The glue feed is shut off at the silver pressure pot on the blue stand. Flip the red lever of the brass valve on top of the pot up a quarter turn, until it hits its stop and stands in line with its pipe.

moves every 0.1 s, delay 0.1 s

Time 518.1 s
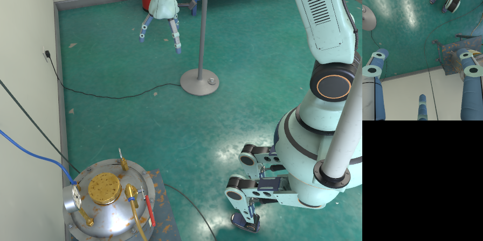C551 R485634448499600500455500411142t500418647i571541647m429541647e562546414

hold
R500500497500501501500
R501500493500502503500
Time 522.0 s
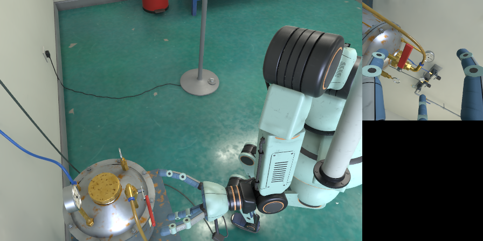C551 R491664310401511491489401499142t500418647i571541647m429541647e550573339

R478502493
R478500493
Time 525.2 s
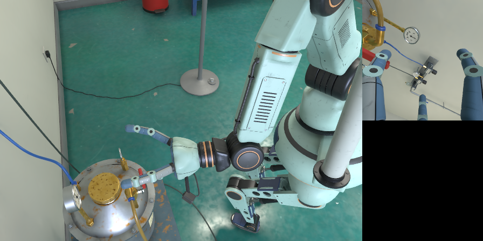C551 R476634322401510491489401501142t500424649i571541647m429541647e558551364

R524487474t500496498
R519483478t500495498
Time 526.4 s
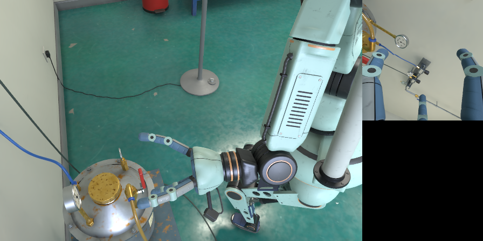C551 R485625311401511491489401499142t500418647i571541647m429541647e566546363

hold
hold
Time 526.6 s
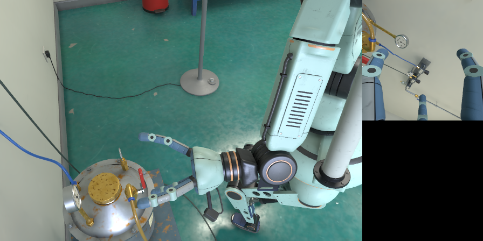C551 R485625311401511491489401499142t500418647i571541647m429541647e566546363

done
